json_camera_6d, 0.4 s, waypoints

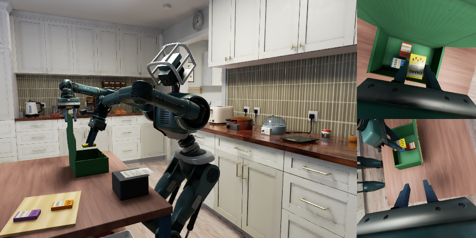R -587 2 1314, 25 92 -31, -86 7 -51, 35. L -435 116 1180, -32 95 -9, -54 -10 84, 39. Base. Camera 364, 0 -99 -11
{"right": {"position": [-0.587, 0.002, 1.314], "rotation": [0.447, -0.390, -0.805, -0.858, 0.066, -0.509], "gripper": 0.035}, "left": {"position": [-0.435, 0.116, 1.180], "rotation": [-0.784, -0.310, -0.538, -0.536, -0.102, 0.838], "gripper": 0.039}, "base": [0.000, 0.000, 0.000]}

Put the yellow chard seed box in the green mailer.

{"right": {"position": [-0.587, 0.002, 1.314], "rotation": [0.447, -0.391, -0.805, -0.858, 0.066, -0.509], "gripper": 0.035}, "left": {"position": [-0.446, 0.114, 1.199], "rotation": [-0.796, -0.313, -0.518, -0.513, -0.104, 0.852], "gripper": 0.035}, "base": [0.000, 0.000, 0.000]}
